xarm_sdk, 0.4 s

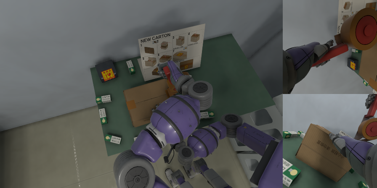R 439 130 130, 47 5 -88, 88 -3 47, 32, tips 56 104 74, 28 145 93, 0 156 97, -17 148 93. L 595 99 415, 46 60 -65, -83 56 -7, 0, tips 62 -97 79, 21 -36 75, 5 -38 70, -12 -40 65. Base. Camera 351 280 987, 32 -15 -94, -41 -91 0
right.set_servo_cartesian([439.3, 129.6, 130.2, 151.9, -3.6, 89.8])
right.set_gripper_position(279)
right.move_thumb(55.5, 103.8, 74.2)
right.move_index(27.5, 145.0, 93.1)
right.move_middle(-0.2, 155.6, 97.4)
right.move_ring(-17.3, 148.2, 93.2)
left.set_servo_cartesian([595.3, 99.5, 414.8, -173.4, 49.2, -119.0])
left.set_gripper_position(0)
left.move_thumb(62.3, -97.1, 78.7)
left.move_index(21.3, -36.1, 74.6)
left.move_middle(4.7, -37.6, 69.5)
left.move_ring(-11.8, -40.4, 65.0)
base.move(0.0, 0.0, 0.0)

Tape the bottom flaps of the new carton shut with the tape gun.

right.set_servo_cartesian([438.6, 128.6, 123.6, 154.0, -4.0, 89.5])
right.set_gripper_position(240)
right.move_thumb(55.6, 103.8, 74.3)
right.move_index(26.4, 142.0, 97.4)
right.move_middle(0.4, 149.4, 105.1)
right.move_ring(-16.3, 137.1, 105.3)
left.set_servo_cartesian([596.4, 122.0, 403.9, -172.6, 47.0, -118.4])
left.move_thumb(64.2, -95.3, 79.6)
left.move_index(22.0, -37.7, 67.7)
left.move_middle(4.8, -40.9, 61.9)
left.move_ring(-12.1, -42.7, 60.3)
base.move(0.1, -0.1, 0.0)
